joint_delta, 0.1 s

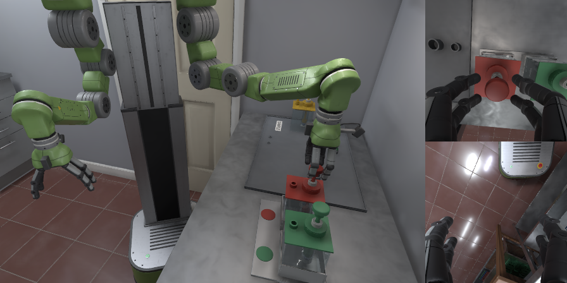R joints 13 -39 71 86 106 163 3, 373 -266 956, 0 0 -100, 0 100 0, 126, tips 18 -74 147, 18 74 147, -18 74 147, -18 -74 147. L joints 29 14 69 26 126 140 -107, 532 447 1021, 0 0 -100, 91 -41 0, 47, tips 18 31 147, 18 -32 147, -18 -31 146, -18 32 146. Torso joints 766. Base. Camera 1026 46 1454, -84 18 -52, 21 98 -1

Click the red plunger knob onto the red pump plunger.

L500500499501501499501492t500494500i500506500m500505500r500495500 B500500500
